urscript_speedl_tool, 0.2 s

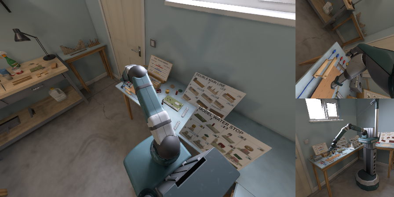R -221 728 770, 21 96 21, -73 0 69, 71, tips 15 -13 123, 15 103 125, 6 44 74. Base. Camera 858, 0 78 62, 100 0 0

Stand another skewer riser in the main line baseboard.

speedl(in_tool([0.021, -0.002, 0.036, -0.04, -0.04, -0.04]), a=5)
rq_move(65)
set_thumb([0.000, 0.000, 0.000])
set_index([0.000, 0.000, 0.000])
set_middle([0.000, 0.000, 0.000])
set_base([0.000, 0.000, 0.00])
